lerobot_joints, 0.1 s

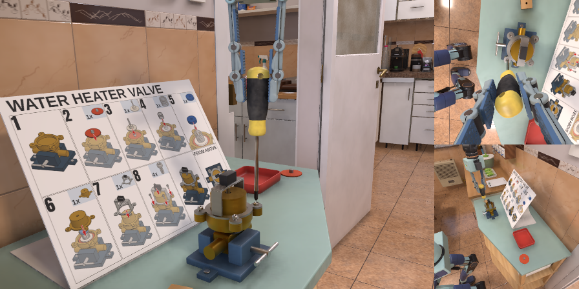R joints 5 13 38 87 -8 83 -72, 433 202 1112, 0 0 -100, 96 26 0, 33. Torso joints 284. Base. Camera 239 718 1157, 44 -87 -23, -90 -44 -3
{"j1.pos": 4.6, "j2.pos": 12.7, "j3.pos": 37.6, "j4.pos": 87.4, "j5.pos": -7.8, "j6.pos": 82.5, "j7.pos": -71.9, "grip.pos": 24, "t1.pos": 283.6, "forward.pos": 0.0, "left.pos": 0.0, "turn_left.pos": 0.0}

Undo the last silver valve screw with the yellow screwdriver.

{"j1.pos": 1.2, "j2.pos": 12.3, "j3.pos": 33.5, "j4.pos": 87.1, "j5.pos": -6.8, "j6.pos": 82.6, "j7.pos": -43.2, "grip.pos": 17, "t1.pos": 283.7, "forward.pos": -0.1, "left.pos": 0.0, "turn_left.pos": 0.0}
